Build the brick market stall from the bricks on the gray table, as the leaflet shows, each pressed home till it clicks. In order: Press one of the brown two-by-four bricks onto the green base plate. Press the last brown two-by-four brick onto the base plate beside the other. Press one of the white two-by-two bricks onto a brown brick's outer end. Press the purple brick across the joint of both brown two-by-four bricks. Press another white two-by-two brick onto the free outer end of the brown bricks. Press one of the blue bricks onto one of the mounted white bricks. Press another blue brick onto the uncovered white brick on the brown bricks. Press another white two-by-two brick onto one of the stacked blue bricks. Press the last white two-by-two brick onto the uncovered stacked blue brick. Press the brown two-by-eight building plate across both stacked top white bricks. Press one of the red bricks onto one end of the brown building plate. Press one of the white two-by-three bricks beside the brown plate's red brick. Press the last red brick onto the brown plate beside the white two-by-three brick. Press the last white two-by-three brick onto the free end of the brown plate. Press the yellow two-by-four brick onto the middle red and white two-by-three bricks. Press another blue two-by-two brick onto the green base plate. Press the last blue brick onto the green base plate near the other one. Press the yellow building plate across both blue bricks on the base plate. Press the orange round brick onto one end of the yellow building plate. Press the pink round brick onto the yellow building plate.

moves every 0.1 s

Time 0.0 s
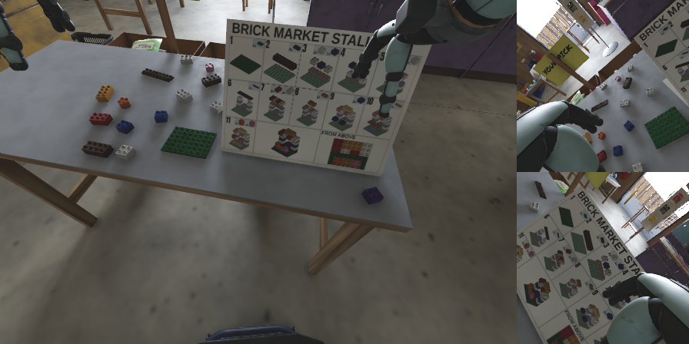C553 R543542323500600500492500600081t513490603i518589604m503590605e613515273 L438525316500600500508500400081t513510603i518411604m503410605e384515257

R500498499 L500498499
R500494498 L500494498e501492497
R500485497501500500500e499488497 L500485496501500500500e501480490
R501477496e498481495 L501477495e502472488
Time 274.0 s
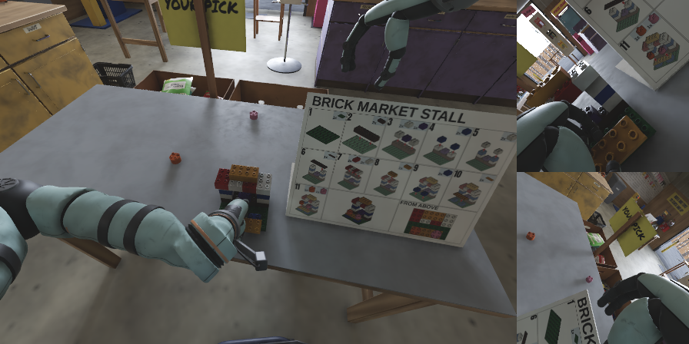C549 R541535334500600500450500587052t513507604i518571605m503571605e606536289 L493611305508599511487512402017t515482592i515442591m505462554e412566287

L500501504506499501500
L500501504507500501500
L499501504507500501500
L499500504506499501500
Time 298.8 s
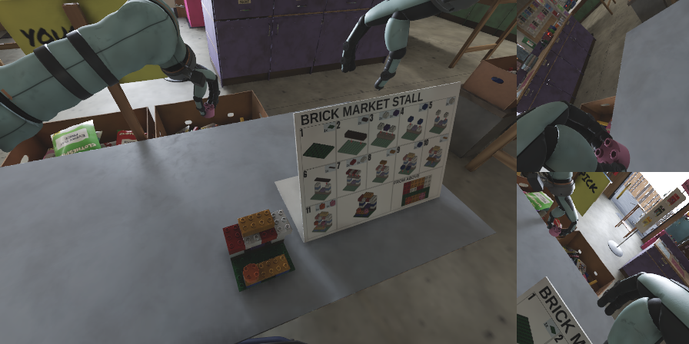C549 R541535334500600500450500587052t513507604i518571605m503571605e606536289 L472569357493600499457496410024t513480604i517443605m503443605e410540289

L531495445497512503500
L532495445497514503500
L533497446498516504500
L534500447498517504500
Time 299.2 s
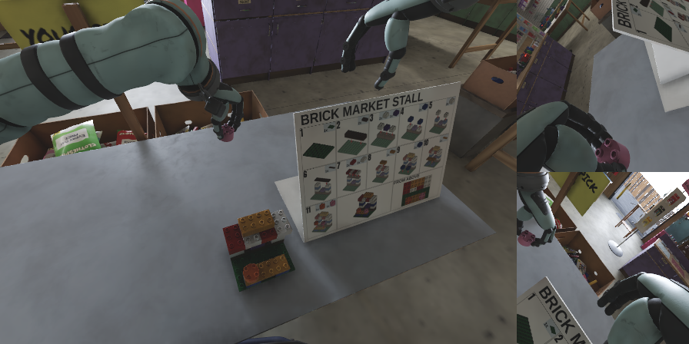C549 R541535334500600500450500587052t513507604i518571605m503571605e606536289 L484567337488599498443492418024t513480604i517443605m503443605e410536289

L535504447498517503500
L535507448499517502500
L535510449499516502500
L535513449499515502500
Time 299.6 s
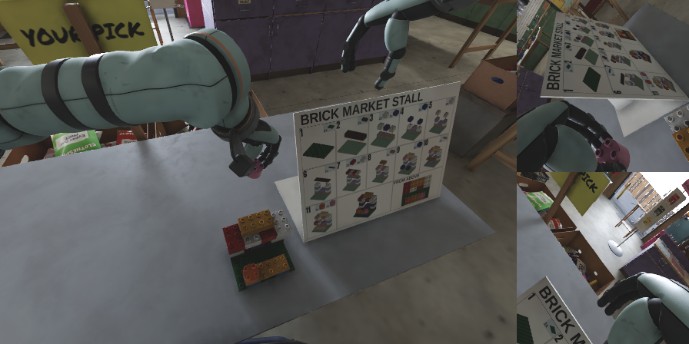C549 R541535334500600500450500587052t513507604i518571605m503571605e606536289 L502570312482598502423487438024t513480604i517443605m503443605e418534292

L533519450499515502500
L530524451499515501500t501474491
L524533456500513501500
L518540462500512501500e523533505
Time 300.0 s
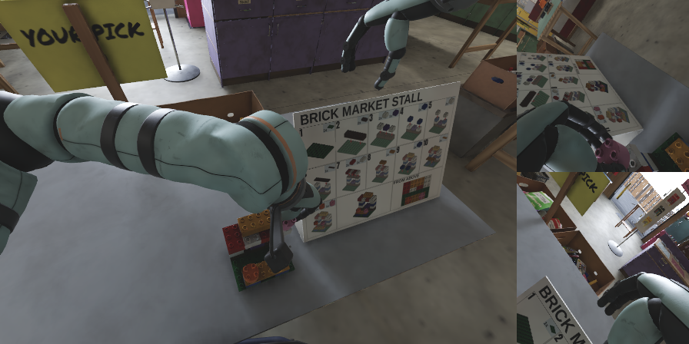C549 R541535334500600500450500587052t513507604i518571605m503571605e606536289 L514580294480598505413485454024t513480604i517443605m503443605e431538296

L507543473500509501500e512539502
L498542484500505500500e499539498
L493534492500503499500
L492524497
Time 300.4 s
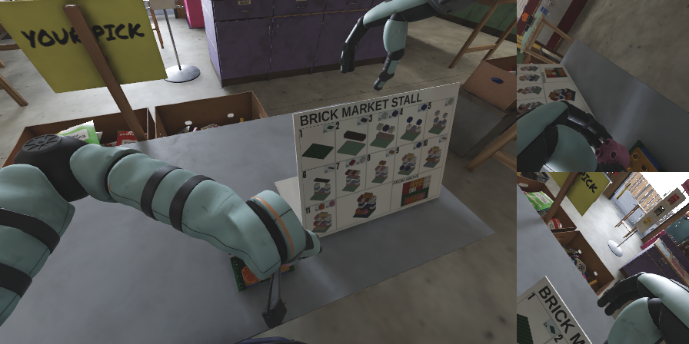C549 R541536334500600500450500587052t513507604i518571605m503571605e606536289 L516601284480598508408484465024t512480604i517443605m503443605e433554295

L495512499
L498503499
L499499499
hold
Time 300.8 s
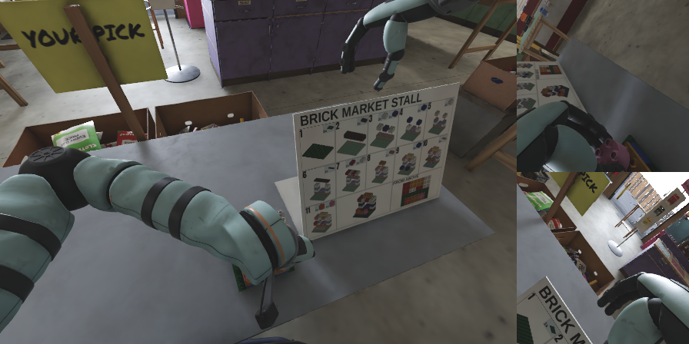C549 R541536334500600500450500587052t513507604i518571605m503571605e606536289 L515604284480598508408484465024t512480604i517443605m503443605e431557295

hold
hold
L499498500
hold
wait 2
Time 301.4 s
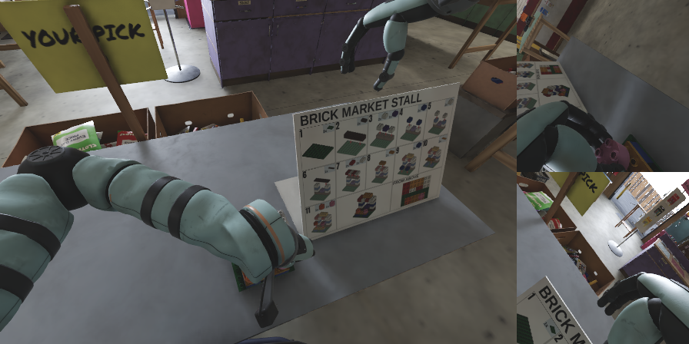C549 R541536334500600500450500587052t513507604i518571605m503571605e606536289 L515604284480598508408484465024t512480604i517443605m503443605e431557295

L499502498500499500500
L499506497
L500505498
L499503499
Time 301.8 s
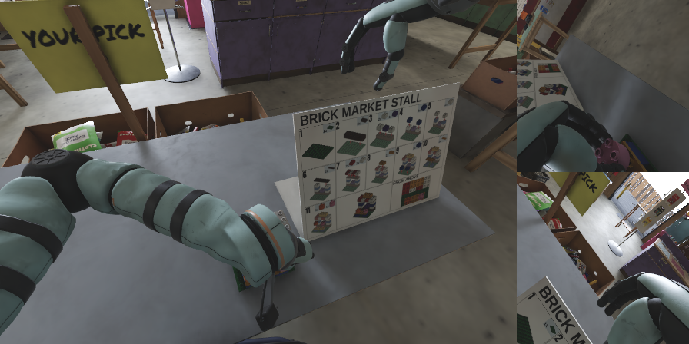C549 R541536334500600500450500587052t513507604i518571605m503571605e606536289 L515606284480598508408484464024t512480604i517443605m503443605e432559295

L498501500
L497499500
L497499500
L497499500500499499500
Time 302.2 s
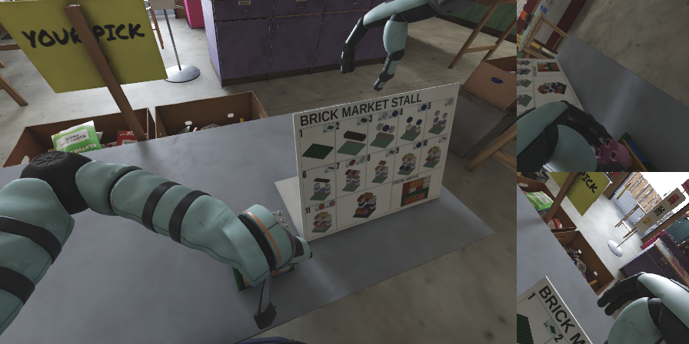C549 R541536334500600500450500587052t513507604i518571605m503571605e606536289 L514607284480598508408484464024t512480604i517443605m503443605e431559294

L496499500498499495500
L494499501495499490500
L494499501494499487500
L495500501495500487500
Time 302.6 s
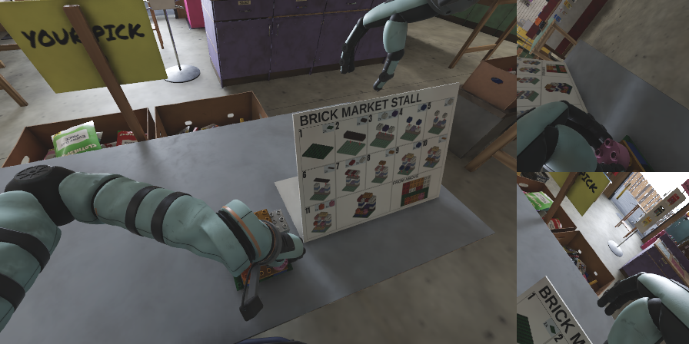C549 R541536334500600500450500587052t513507604i518571605m503571605e606536289 L513607285493600502407494463024t512480604i517443605m503443605e422565291

L497503500497500492500
L499505499
L499507499
L499510499
